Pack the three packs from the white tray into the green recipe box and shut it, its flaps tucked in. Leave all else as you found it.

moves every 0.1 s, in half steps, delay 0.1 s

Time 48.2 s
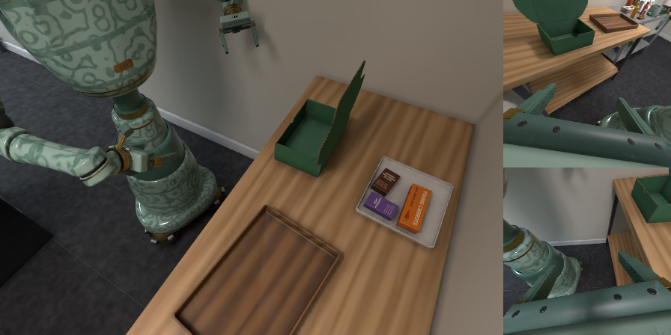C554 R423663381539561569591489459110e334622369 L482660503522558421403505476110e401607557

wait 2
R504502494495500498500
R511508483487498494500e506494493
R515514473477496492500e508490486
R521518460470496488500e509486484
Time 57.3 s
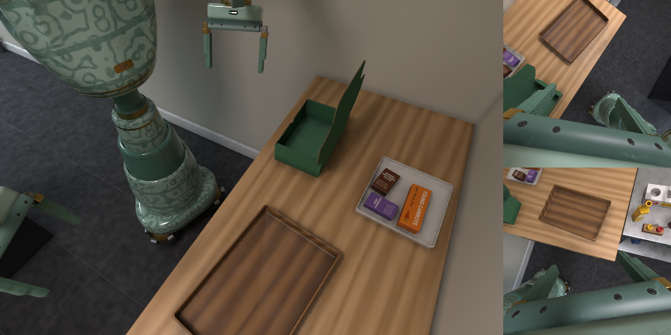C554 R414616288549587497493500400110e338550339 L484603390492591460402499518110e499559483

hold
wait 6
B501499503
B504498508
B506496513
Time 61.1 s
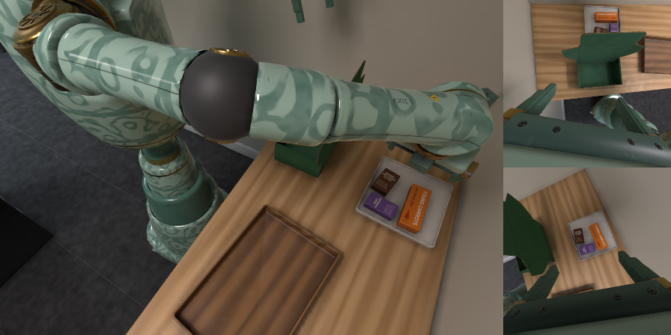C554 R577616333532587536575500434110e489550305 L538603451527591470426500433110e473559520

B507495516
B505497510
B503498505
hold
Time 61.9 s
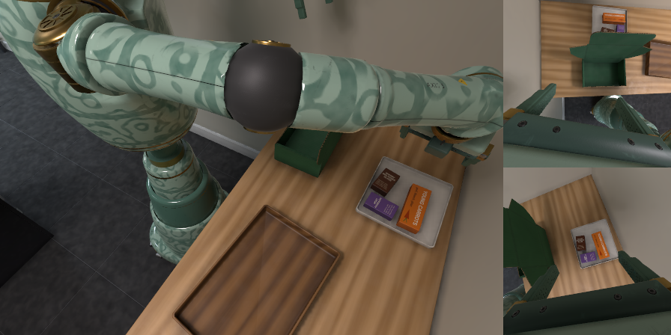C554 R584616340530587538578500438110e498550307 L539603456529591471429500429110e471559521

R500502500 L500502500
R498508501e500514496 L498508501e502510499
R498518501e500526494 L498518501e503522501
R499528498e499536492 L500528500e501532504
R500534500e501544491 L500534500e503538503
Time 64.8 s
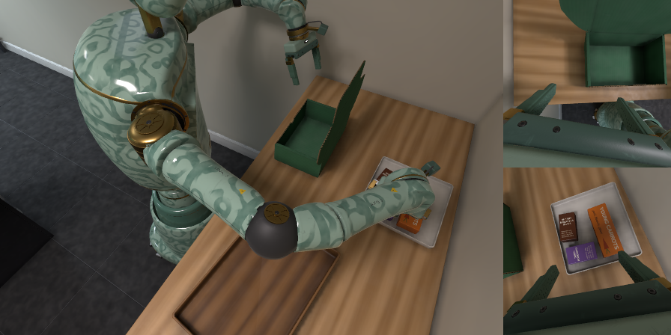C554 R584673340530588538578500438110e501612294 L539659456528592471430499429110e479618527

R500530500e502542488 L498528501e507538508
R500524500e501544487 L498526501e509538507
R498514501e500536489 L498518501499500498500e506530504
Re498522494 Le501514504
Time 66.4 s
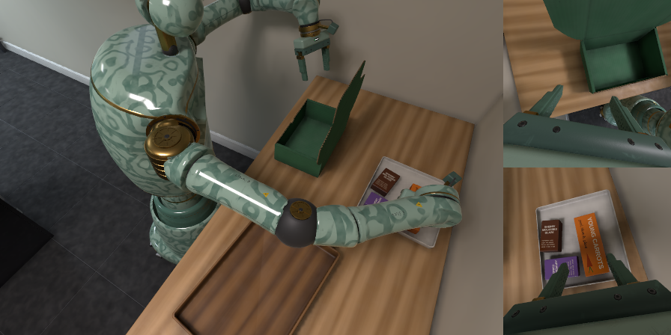C554 R602682340527586544585501447071e516629311 L548655456520592465414499449086e487621523

R507518508
L500496500
hold
hold
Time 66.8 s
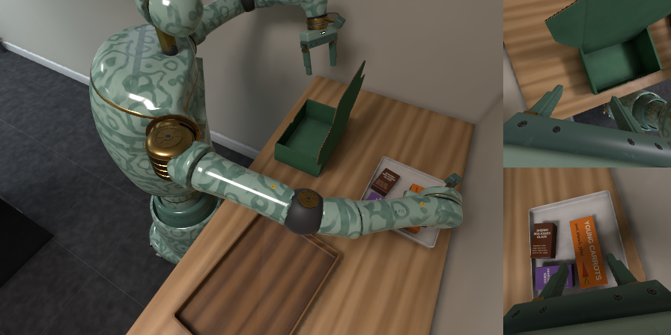C554 R604685342528586544585500447071e517630313 L550652456518592465411500454086e488620522

hold
hold
L498500501
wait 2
R514498520500500500496 L500500500
R525500537
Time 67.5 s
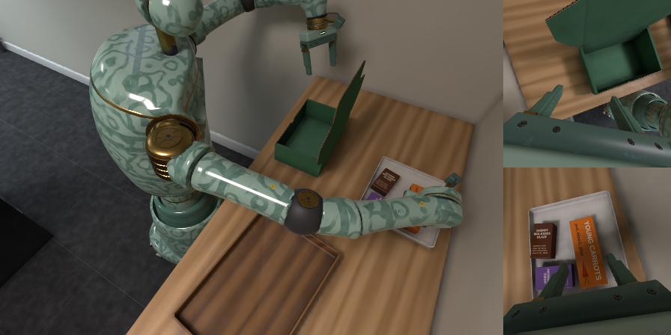C554 R605685342528586543584500447071e517630313 L550652456518592465411500454086e488620522

R519522533
R508544514
R502546499
R499534498
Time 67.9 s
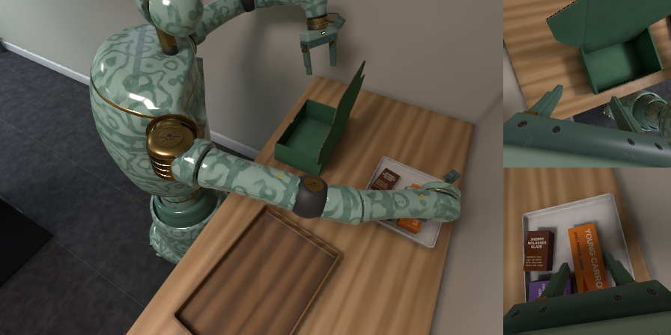C554 R608691347527586544585500447067e521633323 L550652456518592465411500454086e488620522

R498518501
hold
hold
R500498500500500500460
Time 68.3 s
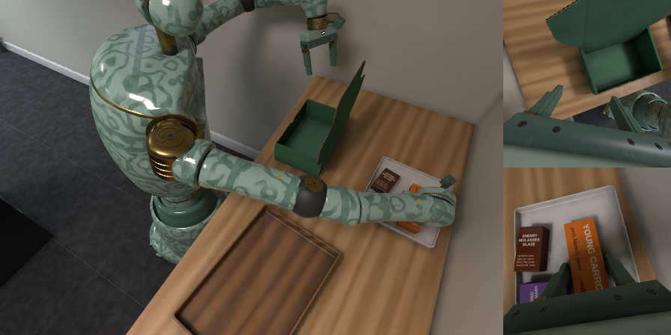C554 R608695347528586544585500447067e522636325 L550652456518592465411500454086e488620522

R500498500500500500460
R498498501500500500460
R497498499500500500490
R498496501500500500490
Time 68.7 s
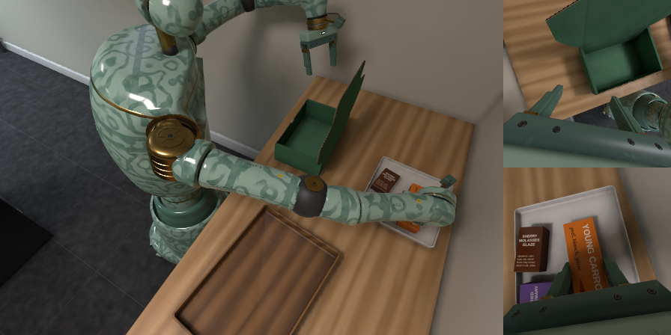C554 R608695347528586544585500447055e522636325 L550652456518592465411500454086e488620522

R498484501500500500490
R500468500
R499458498
R497456499
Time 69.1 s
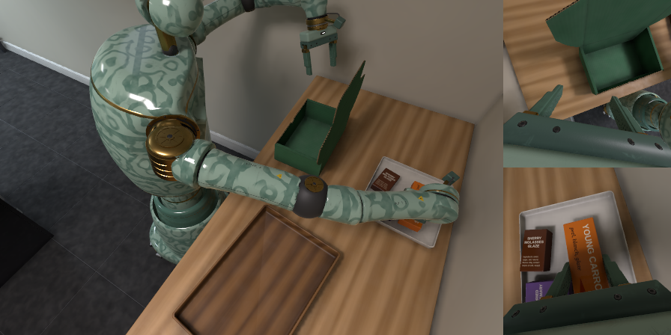C554 R608689347528586543585500447055e521633323 L550652456518592465411500454086e488620522

R497472499
hold
hold
R486474492498496501500 L500496500
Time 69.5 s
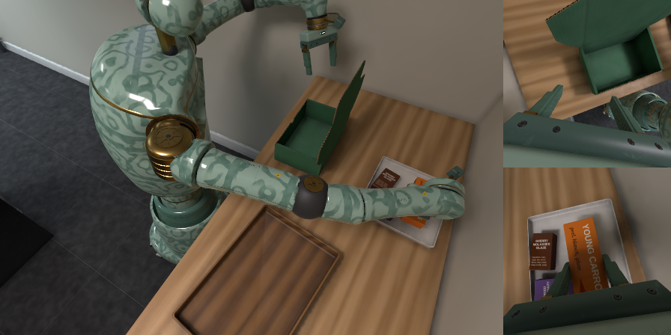C554 R608686347527586544585500447055e521631322 L550652456518592465411500454086e488620522

R467448483493490503500 L500494500500502500500
R445434468488484507500 L499494498
R428432459485482510500 L500494500500504500497
R420434454483478511500 L503494501
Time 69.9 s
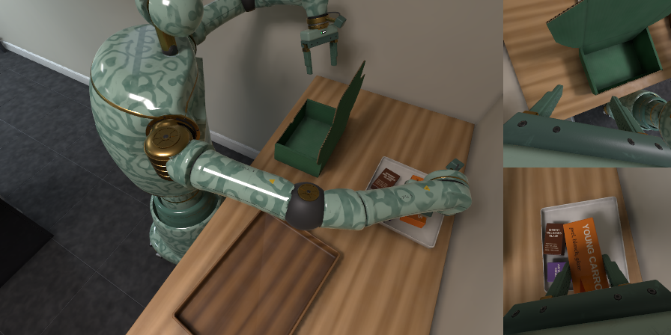C554 R598674341520590538590499455055e515622309 L551651456517592464411500455085e489619522

R415436454480476510500 L503494501500504500500
R413438453480478510500 L503492501
R413442453480478510500 L504492500499504498500
R412444455480476508500 L504490499499506498500
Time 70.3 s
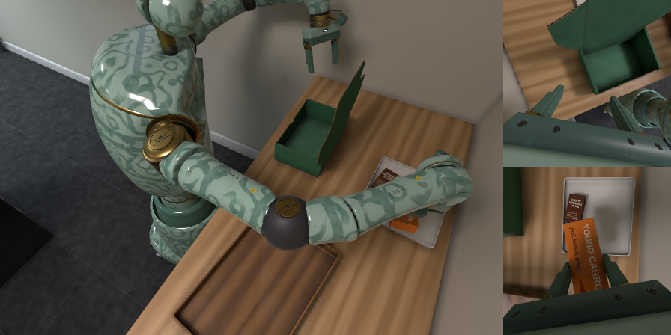C554 R579661331509596527596499471055e505612296 L552650456516592464409500458083e489618521

R409446459481476507500 L504490499500506500496
R403448467485476506500 L504488499502506499500
R400452475487476505500 L506488500502506499500
R397458484489476504500 L506488500500506500500
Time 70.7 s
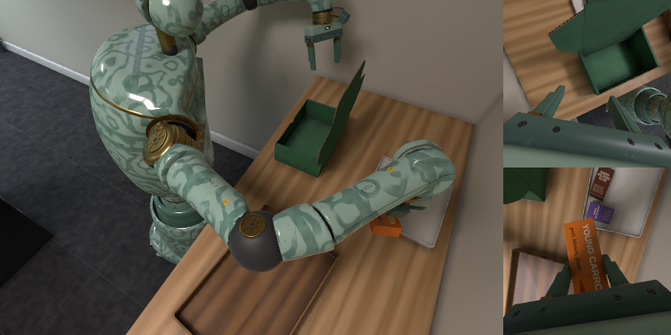C554 R561651324503599517599499487055e495608289 L553648456515592464408500462079e490617520

R395462494493476503500e438496462 L506490500500506500496
R394468505499478503500e439506464 L506488500500506500500
R392474514503478501500 L504488500500506500500
R393480523505478502500 L504488499500506500500
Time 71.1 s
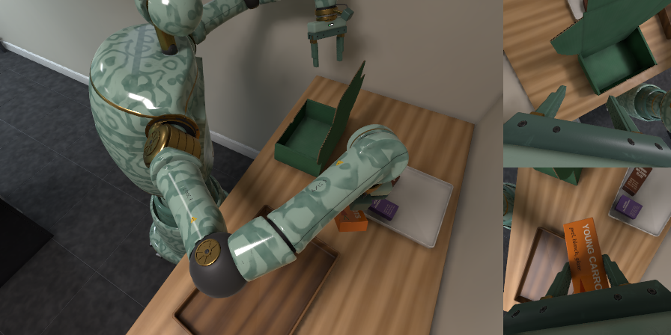C554 R539644324501599513600499504055e481608280 L555646456513592463406500466075e491615518

R394484531508480503500 L506488498502506499497
R396490541511482506500 L506490500502508499500
R399496550515484505500 L506490500500508500500
R410502565517490504500 L506488500500506500500
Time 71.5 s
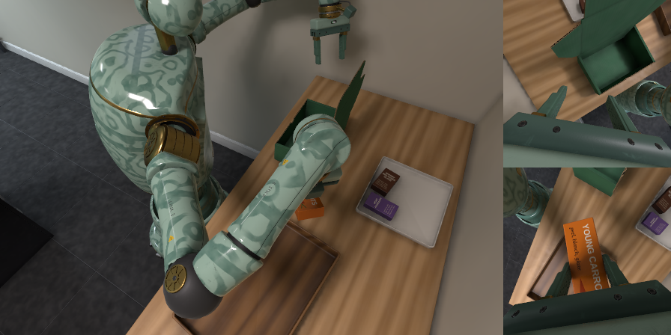C554 R513642333497598520598499520055e469616274 L556643456510592463404500472072e493613515

R424508579517494506500 L506488500500506500496
R448516593517502506500 L506488500500506500500
R474524603519512503500 L506490500502506499500
R499528606517518504500 L506490500502506499500
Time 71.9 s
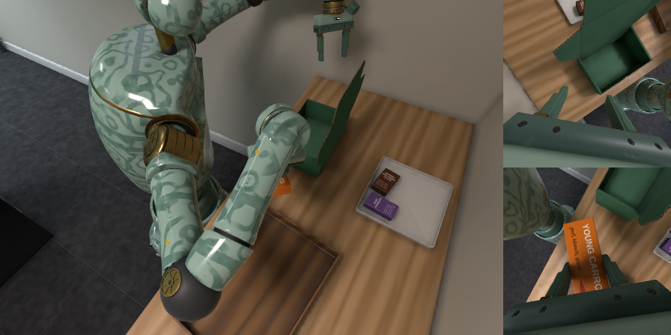C554 R502645349495595530598500519055e469616274 L558641456509592463403500476068e494611513

R517530603516522502500 L506488498500506500497
R535534600513526501500e568466538 L504488499500506500500
R546534596513530499500e573466549 L504488500500506500500
R553532591510530498500 L506488500500508500500
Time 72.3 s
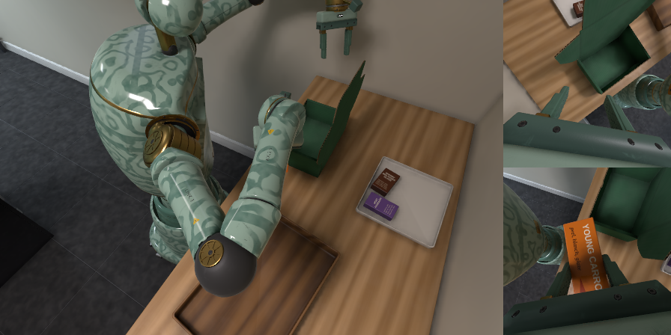C554 R509653374500592540600500499055e487607283 L559639455507592463402500482065e496609511

R556532588510530498500 L506488498500508500497
R560536586510530498500 L506490498502506499500
R561536585507530497500 L504492499502504499500
R559536584507530495500 L504492500500504500500
